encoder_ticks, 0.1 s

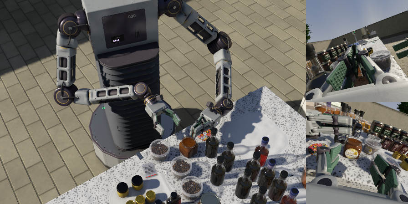R joints 22 21 -65 113 143 57 67, 548 81 77, 93 30 -23, 31 -95 0, 82. L joints 20 47 -36 89 -16 40 -116, 639 170 117, 50 -85 16, -86 -51 -1, 7. Torso joints 266. Camera 1561 -265 1419, -65 17 -74, 29 95 -4
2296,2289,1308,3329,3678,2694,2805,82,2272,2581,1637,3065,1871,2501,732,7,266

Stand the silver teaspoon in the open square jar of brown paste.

2296,2289,1308,3329,3678,2694,2805,82,2271,2581,1637,3067,1872,2500,733,40,266
